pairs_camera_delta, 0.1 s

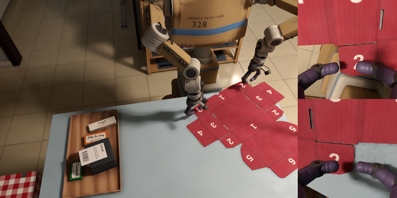R 243 62 1277, 22 56 80, -83 54 -15, 24, tips 0 -20 130, 0 20 131. L 547 -92 1380, -8 71 70, -86 31 -41, 24, tips 0 21 130, 0 -20 131. Base. Camera 1054, -7 -64 -76

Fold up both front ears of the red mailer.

R: position x=-1 y=+1 z=-1 rotation rx=-0.1 ry=+0.1 rz=+0.0 grip=+1 thumb thumb_x=+0 thumb_y=+0 thumb_z=+0 index index_x=+0 index_y=+0 index_z=+0 | L: position x=+1 y=+0 z=-1 grip=+1 thumb thumb_x=+0 thumb_y=-1 thumb_z=-1 index index_x=+0 index_y=+0 index_z=+0 | base forward=+0 left=+0 turn_left=+0.0
